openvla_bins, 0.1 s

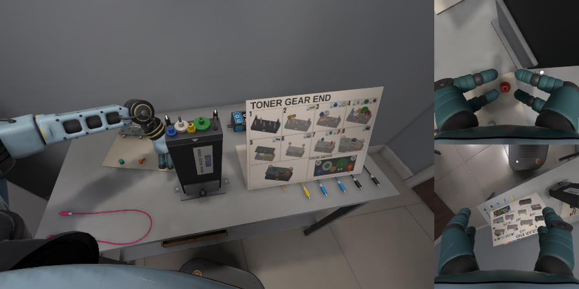R 319 -67 180, 0 61 79, -97 -20 15, 112, tips 19 -66 131, 19 66 131, -19 66 131, -19 -66 131. L -118 56 642, 44 67 60, -34 74 -57, 23, tips 19 19 109, 19 -20 109, -19 -20 109, -19 20 109. Base. Camera 598, 0 -61 -79

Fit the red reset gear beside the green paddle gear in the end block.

128 128 128 128 128 128 255 128 128 128 128 128 128 128 128 128 128 128 128 128 131 133 128 128 128 53 128 128 128 128 128 128 128 128 128 128 128 128 128 128 128
